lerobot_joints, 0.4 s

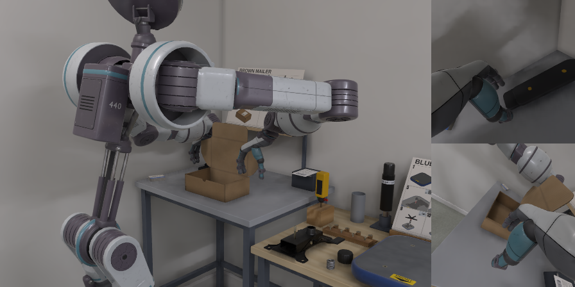R joints 99 31 -104 97 101 -40 -31, 639 61 137, 0 -1 -100, 4 100 -1, 90, tips 21 3 154, 30 113 155, 6 113 154. L joints 65 33 -35 50 9 -88 94, 848 585 53, 6 0 -100, 1 -100 0, 74, tips 21 -11 153, 30 -105 155, 6 -106 154. Torso joints 532. Base. Camera -732 -1121 637, 69 70 -21, 71 -70 0
{"right_j1.pos": 98.7, "right_j2.pos": 31.2, "right_j3.pos": -103.8, "right_j4.pos": 96.5, "right_j5.pos": 101.2, "right_j6.pos": -40.4, "right_j7.pos": -31.4, "right_grip.pos": 76, "right_thumb_x.pos": 21.4, "right_thumb_y.pos": 2.6, "right_thumb_z.pos": 153.6, "right_index_x.pos": 29.7, "right_index_y.pos": 113.4, "right_index_z.pos": 154.8, "right_middle_x.pos": 5.7, "right_middle_y.pos": 113.4, "right_middle_z.pos": 154.4, "left_j1.pos": 65.5, "left_j2.pos": 32.5, "left_j3.pos": -34.5, "left_j4.pos": 49.9, "left_j5.pos": 9.1, "left_j6.pos": -87.8, "left_j7.pos": 93.8, "left_grip.pos": 62, "left_thumb_x.pos": 21.0, "left_thumb_y.pos": -11.2, "left_thumb_z.pos": 153.2, "left_index_x.pos": 30.1, "left_index_y.pos": -105.2, "left_index_z.pos": 154.8, "left_middle_x.pos": 5.6, "left_middle_y.pos": -105.7, "left_middle_z.pos": 154.3, "t1.pos": 531.6, "forward.pos": 0.0, "left.pos": 0.0, "turn_left.pos": 0.0}

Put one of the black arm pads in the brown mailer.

{"right_j1.pos": 98.7, "right_j2.pos": 30.9, "right_j3.pos": -103.7, "right_j4.pos": 96.0, "right_j5.pos": 101.6, "right_j6.pos": -40.6, "right_j7.pos": -31.7, "right_grip.pos": 76, "right_thumb_x.pos": 21.6, "right_thumb_y.pos": 2.6, "right_thumb_z.pos": 153.6, "right_index_x.pos": 29.7, "right_index_y.pos": 112.6, "right_index_z.pos": 154.4, "right_middle_x.pos": 5.6, "right_middle_y.pos": 113.1, "right_middle_z.pos": 154.3, "left_j1.pos": 67.4, "left_j2.pos": 29.6, "left_j3.pos": -36.1, "left_j4.pos": 41.1, "left_j5.pos": 8.4, "left_j6.pos": -82.0, "left_j7.pos": 94.3, "left_grip.pos": 62, "left_thumb_x.pos": 21.0, "left_thumb_y.pos": -11.5, "left_thumb_z.pos": 153.2, "left_index_x.pos": 30.1, "left_index_y.pos": -104.7, "left_index_z.pos": 154.8, "left_middle_x.pos": 5.6, "left_middle_y.pos": -105.8, "left_middle_z.pos": 154.3, "t1.pos": 530.8, "forward.pos": 0.1, "left.pos": 0.1, "turn_left.pos": 0.0}
